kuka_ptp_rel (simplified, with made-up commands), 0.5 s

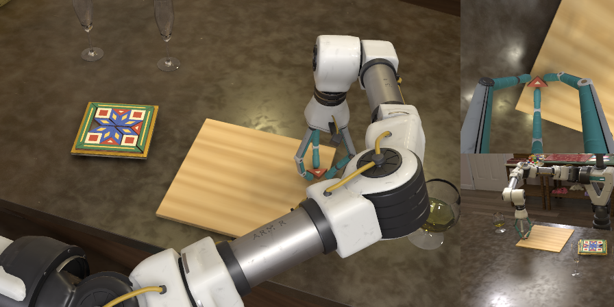R joints 125 48 -124 75 -71 80 112, 655 -316 848, 0 0 -100, 2 100 0, 29, tips 0 -20 199, 18 11 199, -18 11 199. Torso joints 212. Base. Camera -238 -502 1820, 64 28 -72, 40 -92 0

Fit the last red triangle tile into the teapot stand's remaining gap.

GRIP(13.0)
SET_thumb({thumb_x 0.0, thumb_y 8.2, thumb_z 0.0})
SET_index({index_x -7.1, index_y -3.7, index_z 0.1})
SET_middle({middle_x 7.6, middle_y -4.1, middle_z 0.0})
